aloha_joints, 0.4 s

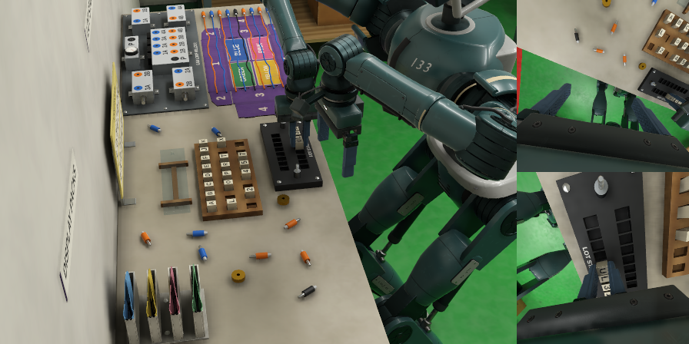R joints 116 36 -121 132 -84 65 9, 313 -126 38, 0 0 -100, 98 -18 0, 19. L joints 129 49 -101 115 -59 97 -115, 360 188 239, 0 0 -100, 0 -100 0, 110. Torso joints 289. Base. Camera 830 1209 1083, -23 -75 -62, -95 31 -2
[2.258, 0.854, -1.755, 2.002, -1.024, 1.696, -2.000, 1.00, 2.029, 0.635, -2.114, 2.311, -1.458, 1.143, 0.160, 0.17, 0.289, 0.000, 0.000, 0.000]

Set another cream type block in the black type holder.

[2.258, 0.854, -1.755, 2.001, -1.024, 1.696, -2.000, 1.00, 2.020, 0.633, -2.120, 2.310, -1.473, 1.137, 0.165, 0.00, 0.289, 0.000, 0.000, 0.000]
